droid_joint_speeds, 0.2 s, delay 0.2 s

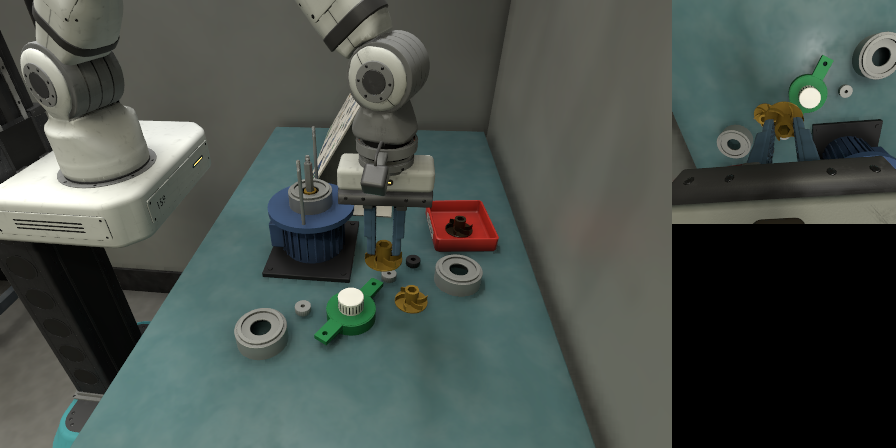R joints 19 34 104 0 41 -109, 566 -171 140, 1 0 -100, -100 -1 -1, 22. Torso joints 496. Base. Camera 581 -628 491, -14 81 -57, 99 15 -3

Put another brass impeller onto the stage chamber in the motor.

[-0.23, -0.50, 0.45, 0.00, 0.04, 0.24, 1.00, 0.000, 0.000, 0.000, 0.00]
